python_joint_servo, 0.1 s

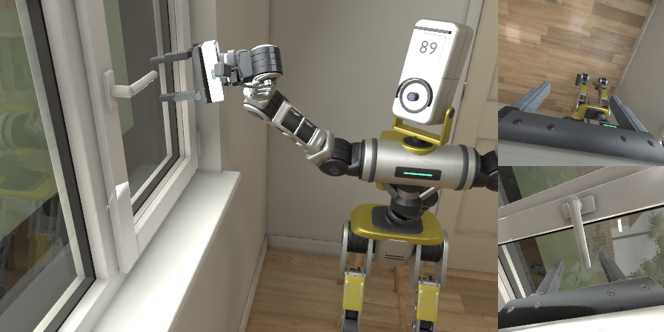R joints 154 45 -125 63 -142 98 -30, 435 -580 1444, 18 -97 -15, 1 -15 99, 64. L joints 166 17 -147 60 -24 115 -160, 376 222 1329, 0 0 -100, 0 -100 0, 110. Torso joints 370. Camera 1251 -241 1691, -87 -17 -45, -19 98 0
right.servo_j([2.680, 0.778, -2.183, 1.107, -2.484, 1.704, -0.515])
right.gripper.move(0.064)
left.servo_j([2.900, 0.303, -2.558, 1.051, -0.426, 2.009, -2.794])
left.gripper.move(0.110)
torso.move(0.370)

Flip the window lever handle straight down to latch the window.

right.servo_j([2.665, 0.801, -2.191, 1.057, -2.506, 1.635, -0.522])
